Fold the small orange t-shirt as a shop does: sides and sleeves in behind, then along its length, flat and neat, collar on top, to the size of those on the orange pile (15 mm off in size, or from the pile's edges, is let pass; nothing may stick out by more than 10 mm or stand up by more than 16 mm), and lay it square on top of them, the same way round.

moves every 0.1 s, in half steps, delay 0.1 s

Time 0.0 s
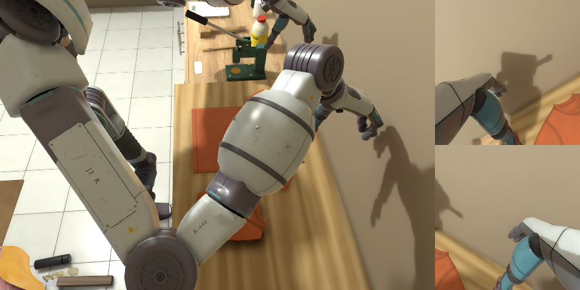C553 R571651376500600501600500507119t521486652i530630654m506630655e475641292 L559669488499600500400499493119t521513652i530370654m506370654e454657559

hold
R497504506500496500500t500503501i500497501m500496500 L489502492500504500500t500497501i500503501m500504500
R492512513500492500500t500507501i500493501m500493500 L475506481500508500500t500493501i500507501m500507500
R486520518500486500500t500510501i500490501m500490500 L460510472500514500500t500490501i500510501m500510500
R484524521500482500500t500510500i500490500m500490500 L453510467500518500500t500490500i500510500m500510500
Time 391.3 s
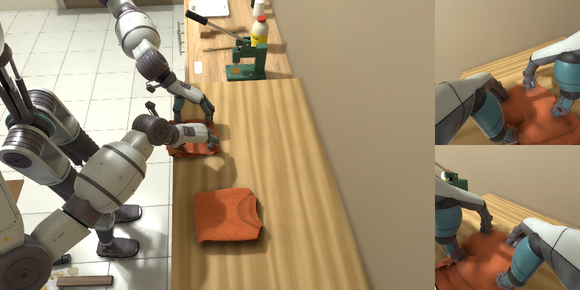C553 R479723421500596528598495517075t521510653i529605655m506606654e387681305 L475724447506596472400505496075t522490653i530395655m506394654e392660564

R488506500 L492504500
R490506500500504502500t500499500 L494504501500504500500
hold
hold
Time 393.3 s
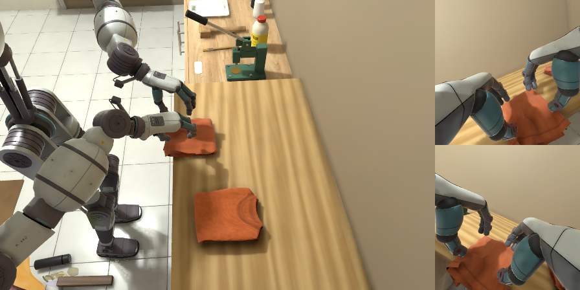C553 R464709420527592528594468515055t522520653i530597655m506596655e368680301 L462710447531592476405532502060t521482653i530402655m506401654e380658569

R456508496500498465500i500498500m500498500e398492501 L456508498505500464500t500497500i500504500
R456510494501500464500t500511499i500494499m500496499e386492511 L453510499505502462500t500499500m500500501
R455512492501500464500t500502500i500499500m500500499e378490522 L453514501505502464500t501487498i500508499m500503499
R455516490501498464500m500501500e374486529 L455520502507502465500t500501500i500501500m500501500
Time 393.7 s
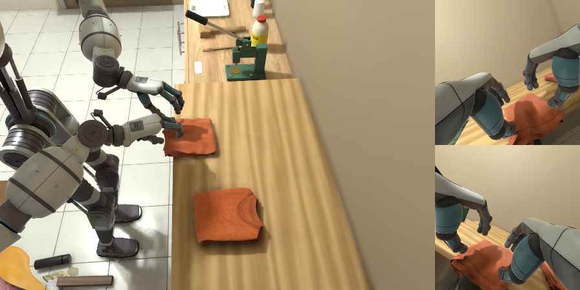C553 R456709419549582529582445515045t522526653i530591654m506592654e347678301 L453711447553582478417555505050t522476653i529407654m506404655e367662568

R461516491500498465500e387488540 L461518501504502466500t499504500m500502500
R465520491500500469500e415488529 L465518500504500470500t499506501i500496501
R469522492499500471500e460488509 L467520500503500472500
R471522494502498470500e503488482 L470522498506502469500
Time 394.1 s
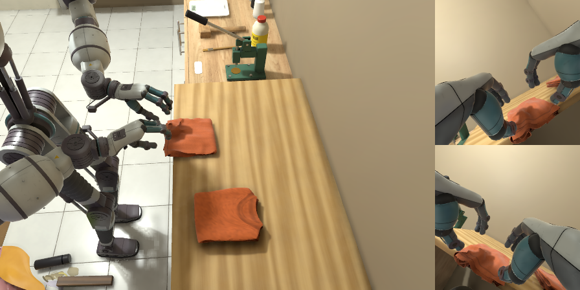C553 R448712417567568529566427517050t522523653i530593655m506594655e325675306 L445713447571568480432573507050t521477653i529407655m506407654e357664567

R468524496502498468500e528492473 L470526498506502469500
R470528498502498468500 L470530496504502470500
R472532499501498472500 L472534497503500472500
R476534498501498474500 L474536497503500474500
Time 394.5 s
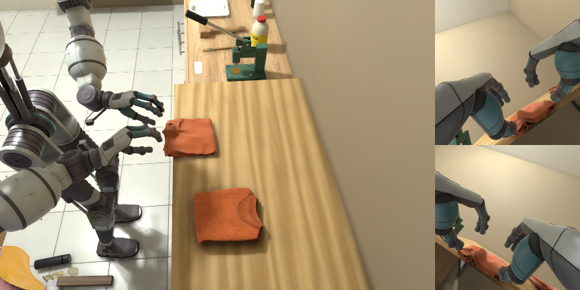C553 R442716416581550530548414517050t522523653i530593655m506594655e328674302 L439718447584550481451586511050t521477653i529407655m506407654e353667563

R482536499500498478500 L482536499504502478500
R490536500499500482500 L490534500503502482500
R496534499501500486500 L496530501503500486500
R498530500500500490500 L498528500501500492500
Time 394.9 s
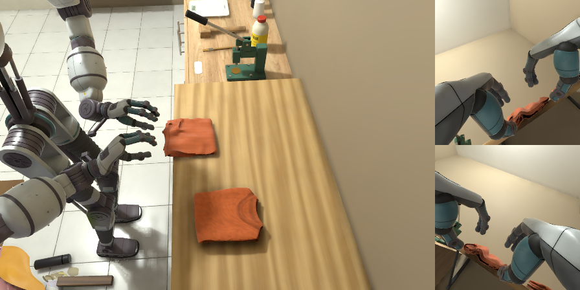C553 R439723416588537531533407517050t522523653i530593655m506594655e334676303 L436724447591536481466593513050t521477653i529407655m506407654e353672558

R498526500 L498528500501500496500
R500524500 L498526500500500498500
R500520500 L500520500
R500512500 L502510500
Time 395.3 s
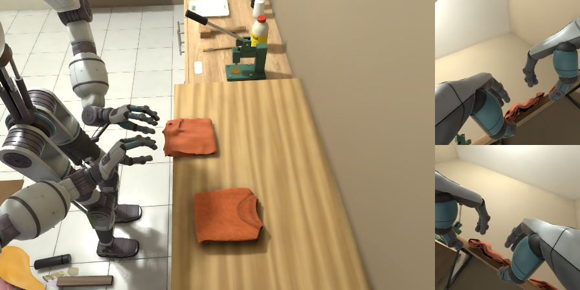C553 R439728416589534531530406517050t522523653i530593655m506594655e337679305 L436730446592533481469594513050t521477653i529407655m506407654e353675554

hold
hold
hold
L506498501t500498500i500502500m500502500
L512496502t500496500i500503500m500501500
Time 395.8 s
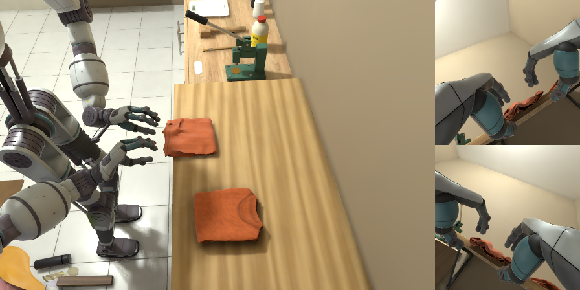C553 R439729416589534531530406517050t522523653i530593655m506594655e337679305 L436730446592533481469594513050t521477653i529407655m506407654e354676554

L520494504t500499500i500502500
L522494502m500501500
L526494503
L528494503
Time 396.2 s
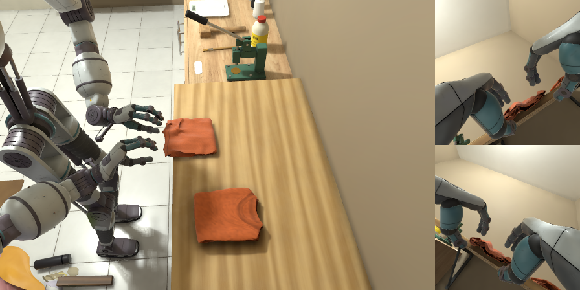C553 R439729416589534531530406517050t522523653i530593655m506594655e337679305 L440729447592534481468594513046t521475653i529409655m506408654e355675554

L528494503
L526494503
L526494505
L524496504
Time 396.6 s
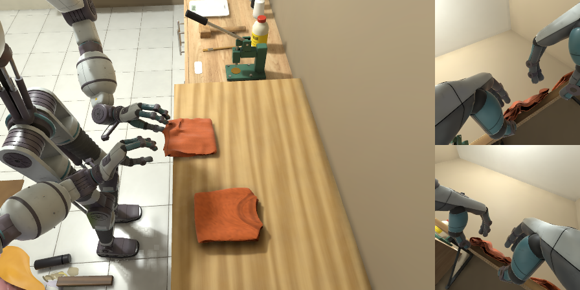C553 R439729416589534531530406517050t522523653i530593655m506594655e337679305 L446728448592534481468594513046t521475653i529409655m506409654e358675555

L520498502
L516498501
hold
hold
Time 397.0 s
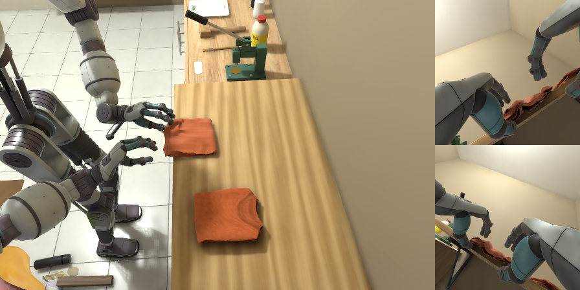C553 R439729416589534531530406517050t522523653i530593655m506594655e337679305 L451727448592533481469594513046t521475653i529409655m506409654e360675555

Lt500499500i500503500m500501500
Lt500498500m499500500
Lt501491499i500507499m500503500
Lt500498500i500501500m500502500
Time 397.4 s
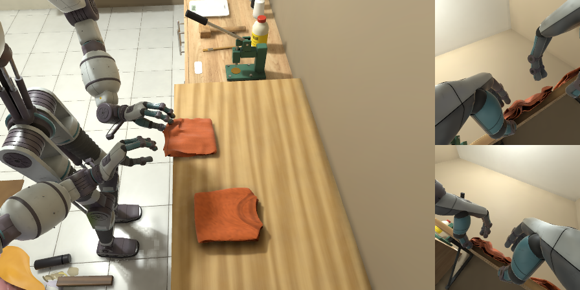C553 R439729416589534531530406517050t522523653i530593655m506594655e337679305 L450727448592534481469594513044t521475653i529411655m506409654e360675555

Lt500495499i500504499
Lt499501500i501500500
Lt500501500
Lt500494499i500504499m500503499
Lt501484497i499510498m500505499
Lt502480495i499513497m500507498
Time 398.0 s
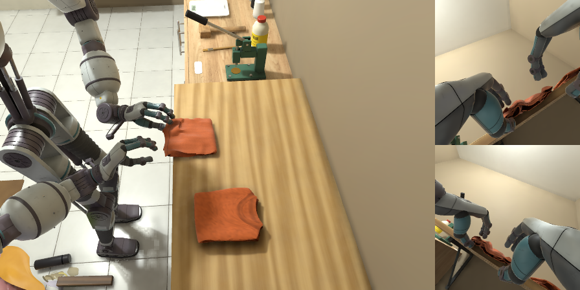C553 R439729416589534531530406517050t522523653i530593655m506594655e337679305 L450727448592534481469594513031t522467652i530418654m506413654e360675555

Lt500505501i500497501m500500501
Lt499511503i501493502
Lt499504502i500498501m500500501
Lt501489498i500508498m500504499
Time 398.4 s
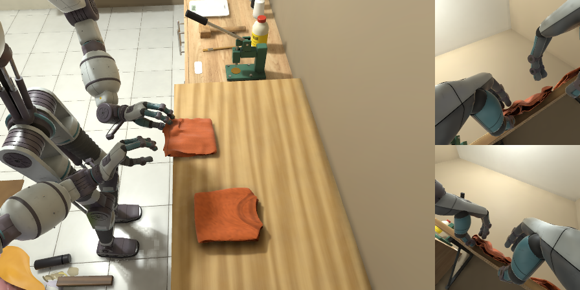C553 R439729416589534531530406517050t522523653i530593655m506594655e337679305 L450727448592534481469594513028t522465652i530419654m506415654e360675555

Lt501485496i500510497m500505498
Lt499504502i500497502m500501501
Lt499508502i500493502m500498501
Lt500500501i500499500m500501500
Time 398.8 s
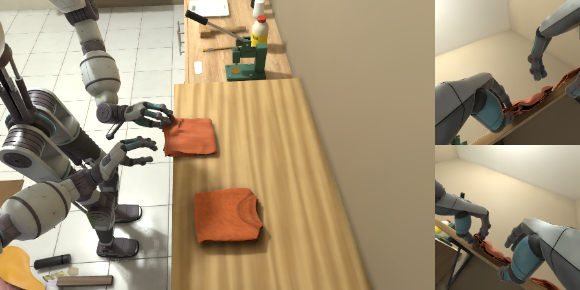C553 R439729416589534531530406517050t522523653i530593655m506594655e337679305 L450727448592534481469594513017t522458652i530423654m506418654e360675555

Lt501487496i500509497m500505498
Lt502478493i500514496m500508498
Lt502479492i500513496m500507498
Lt502483493i500511496m500506498
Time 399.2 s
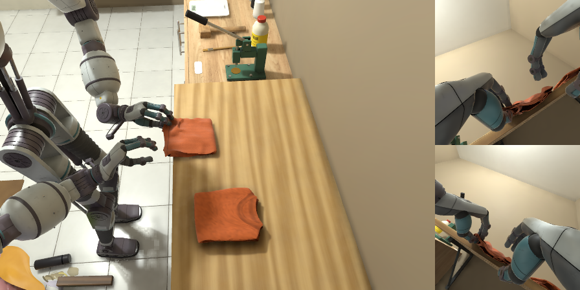C553 R439729416589534531530406517050t522523653i530593655m506594655e337679305 L450727448592534481469594513002t522449649i530428652m506424652e360675555

Li499513496
Lt502483493m501504499
Li499515495
Lt502482493m500504500
Lt502481492i500516494m500504499
Lm500505498
Lt502480492i500517494m500505498
hold
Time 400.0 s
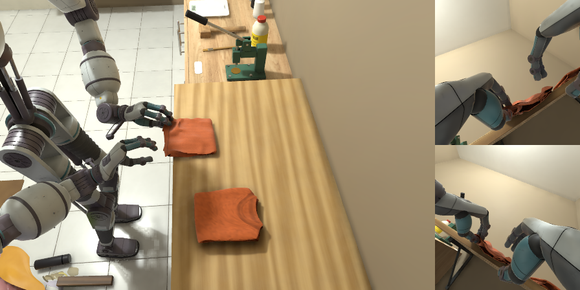C553 R439729416589534531530406517050t522523653i530593655m506594655e337679305 L450727448592534481469594513000t522448650i530428653m506428652e360675555

hold
Lt502479491i499518493m500505498
hold
Lm501505499
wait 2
Lt502478491m500505498
L500496500
L502488500i499519493
L502480498497498504500
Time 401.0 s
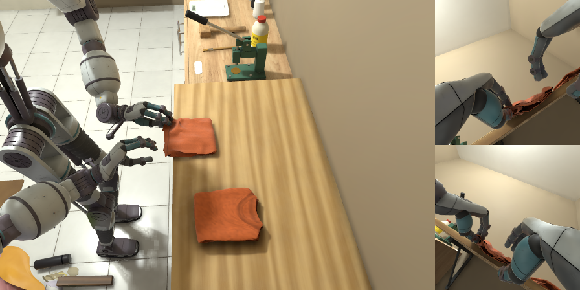C553 R439729416589534531530406517050t522523653i530593655m506594655e337679305 L450727448592534481469594513000t523448651i530428654m506430653e360675555

L502472498499498506500m500506498e503488515
L504466501499500508500t503477490
L506462501499500508500
L508462500499500508500i500520492
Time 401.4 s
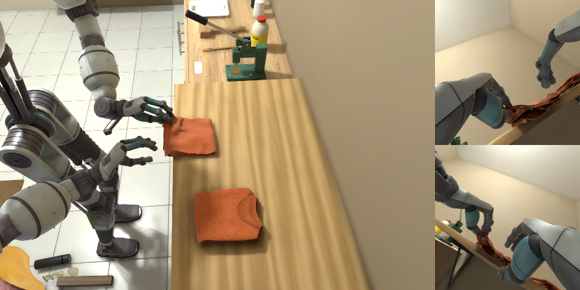C553 R439729416589534531530406517050t522523653i530593655m506594655e337679305 L451720448591538482464592512000t522448651i529429654m505430653e360673558

L508462500500500508500
L510462500500502508500t503476490
L512466500499502508500
L512470500499500508500m501506497
